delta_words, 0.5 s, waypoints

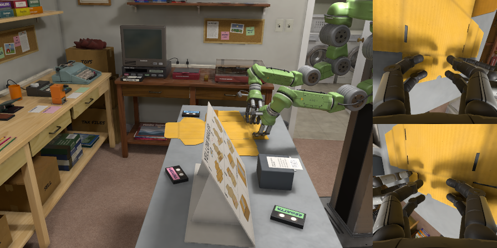R 340 602 1449, -10 79 -60, -9 59 80, 45, tips 18 -30 146, 18 31 147, -18 33 148, -18 -30 146. L 337 606 1351, -27 79 55, -14 -59 79, 45, tips 18 31 146, 18 -31 146, -18 -24 144, -18 31 146. Base. Camera 1522, 0 40 92, 100 -1 0

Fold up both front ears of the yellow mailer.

R left 1 up 19 away 83 tipaway 0 close 1t500500500i500500500m500503499r500500500 L down 11 tipaway 0 open 1t500500500i500500500m500486504r500500500 B500500500
